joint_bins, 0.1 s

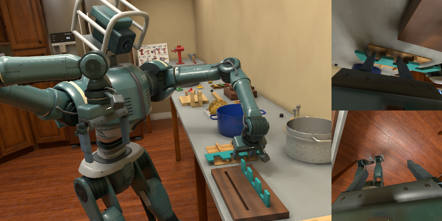R joints -8 120 28 124 -55 88 -137, 320 -302 258, 0 -1 -100, 0 -100 1, 110. L joints 98 24 -126 80 -72 97 5, 431 243 22, -43 43 -79, -70 -71 0, 57. Torso joints 410. Base. Camera 860 -709 543, -61 73 -29, 78 62 -10

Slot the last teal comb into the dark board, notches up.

128 128 128 128 128 128 128 255 128 128 128 128 128 128 128 38 128 128 128 128
